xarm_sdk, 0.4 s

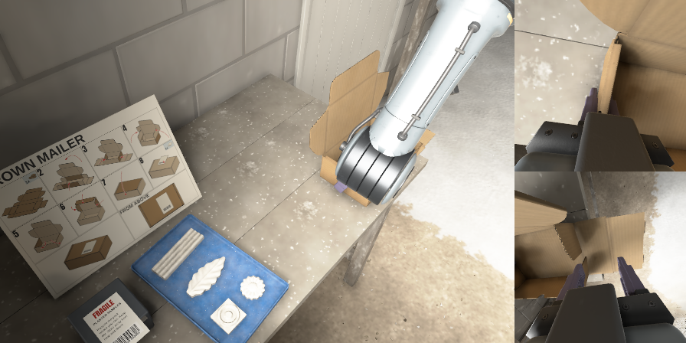R 207 -147 880, 0 11 -99, -1 -99 -11, 62. L 214 164 801, 34 2 -94, 0 -100 -2, 14. Base. Camera -89 857 1630, 45 -50 -74, -72 -69 3
right.set_servo_cartesian([207.0, -146.7, 879.7, -173.4, 0.0, -0.5])
right.set_gripper_position(565)
left.set_servo_cartesian([214.0, 164.0, 800.6, -178.9, -19.9, -0.3])
left.set_gripper_position(124)
base.move(0.0, 0.0, 0.0)

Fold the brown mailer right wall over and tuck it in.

right.set_servo_cartesian([206.1, -248.9, 856.3, -162.5, 0.2, -0.6])
left.set_servo_cartesian([214.6, 164.5, 795.6, -178.1, -20.7, -0.6])
left.set_gripper_position(83)
base.move(0.0, 0.2, 0.0)
